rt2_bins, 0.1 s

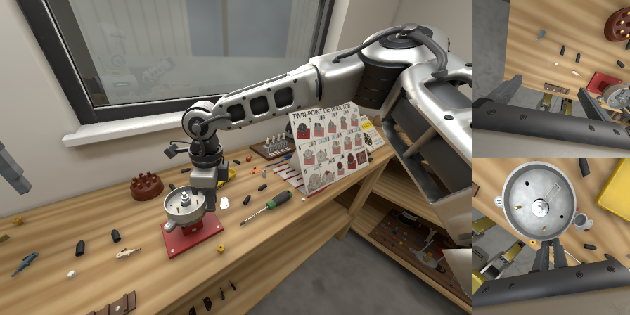R 417 -56 113, 0 0 -100, 94 -35 0, 10. L 399 300 243, 0 -1 -100, 33 -94 1, 110. Base. Head -18 31. Camera 125 -28 413, 82 -26 -51, -31 -95 0

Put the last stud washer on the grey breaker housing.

0 128 128 130 128 128 128 255 128 128 128 128 128 128 1 128 128 128 128 128
